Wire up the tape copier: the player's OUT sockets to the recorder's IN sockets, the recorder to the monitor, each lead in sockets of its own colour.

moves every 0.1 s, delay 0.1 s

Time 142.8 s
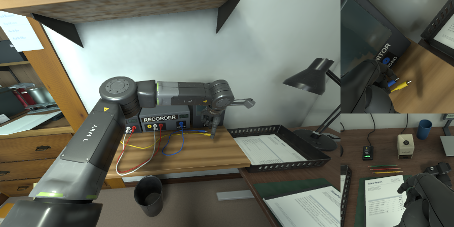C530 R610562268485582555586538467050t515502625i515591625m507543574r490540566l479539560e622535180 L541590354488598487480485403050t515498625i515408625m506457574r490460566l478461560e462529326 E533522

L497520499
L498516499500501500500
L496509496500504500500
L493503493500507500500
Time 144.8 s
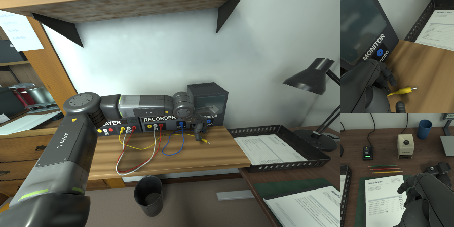C530 R610562268485582555586538467050t515502625i515591625m507543574r490540566l479539560e622535180 L530593350514598483444493417017t517477606i517434608m506457574r490460566l478461560e432538327 E533522

L496504510498505488500t501494500i501504500
L497503507498504492500t500496500i500501499
L499501504499502496500t500501499i501506498m500500499r500500499l500500499
L499500501t500502500i500501500m500500501r499500500l501500500
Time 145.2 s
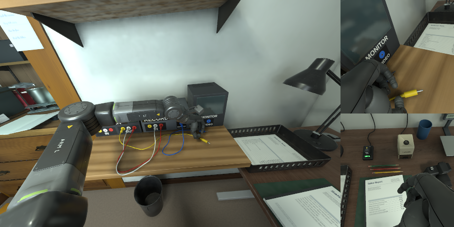C530 R610562268485582555586538467050t515502625i515591625m507543574r490540566l479539560e622535180 L529595354526594479438500422007t517469606i518438607m506457574r490460566l478461560e424545327 E533522

Lt500499500m500500501r500500501
Lt501493498i501505498m500500499r500500499l500500499
Lt500499500i500499500m500499500r501500500l499500500
Lt500500501l500500501
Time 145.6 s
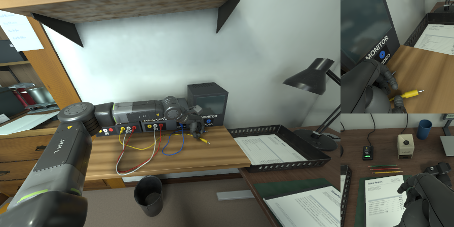C530 R610562268485582555586538467050t515502625i515591625m507543574r490540566l479539560e622535180 L529595354526594479438500421002t518466605i519442606m506457573r490460565l478461559e424545327 E533522

L500499499m500500501r500500501l501500501
L503501496500503499500
L506504493500507499500
L508507491500509500500
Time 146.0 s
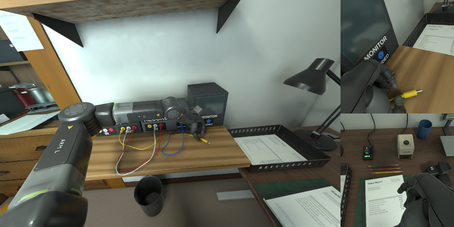C530 R610562268485582555586538467050t515502625i515591625m507543574r490540566l479539560e622535180 L530596353526594478436500423005t518468607i518438607m506456574r490460566l479461560e424545327 E533522

L508508492500509500500
L506511493500507500500
L503513495500505499500
L501512497
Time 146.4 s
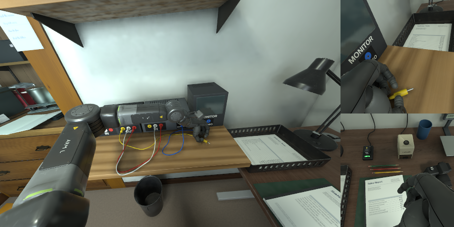C530 R610562268485582555586538467050t515502625i515591625m507543574r490540566l479539560e622535180 L533600350524594475428500431005t518468607i518438607m506456574r490460566l479461560e426548328 E533522

L500509499
L500505499
hold
hold
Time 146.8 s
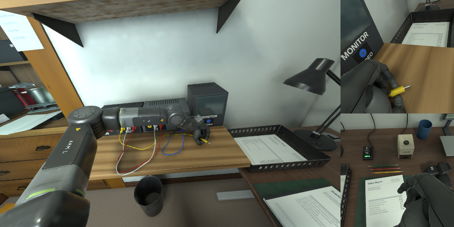C530 R610562268485582555586538467050t515502625i515591625m507543574r490540566l479539560e622535180 L533603350524594475427500432005t518468606i518438607m506456574r490460566l479461560e427550328 E533522

Lt500497500i500502500
Lt500495500i500505500
hold
Li500502500
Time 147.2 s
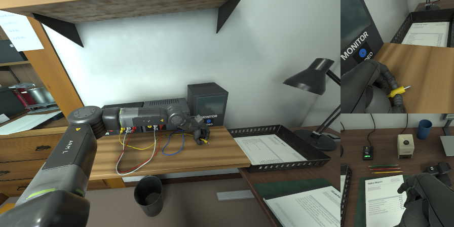C530 R610562268485582555586538467050t515502625i515591625m507543574r490540566l479539560e622535180 L533603350524594475427500432001t518465606i518441608m506457574r490460566l479461560e427550328 E533522

Lt500500499i501502499m500500499r500500499l500500499
Lt500496497i501506497m500500497r500500497l500500497
Lt501493495i502508495
Li501507496m500500497r500500497l501500497
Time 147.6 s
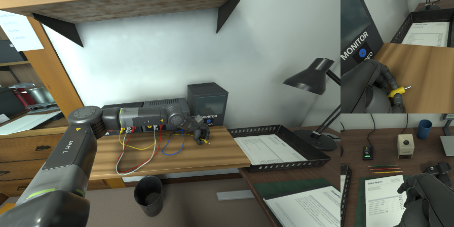C530 R610562268485582555586538467050t515502625i515591625m507543574r490540566l479539560e622535180 L533604350524594475427500432000t518464605i519442607m506457572r490460564l479461558e427550328 E533522

Lt500494497i501507497m500500497r500500497l501499497
Lt500497499i500504499m500500497r500500497
Lt500498500i500503500m500500497r500500497l500500498
Lt500497499i500504499m500500497r500500497l500500498
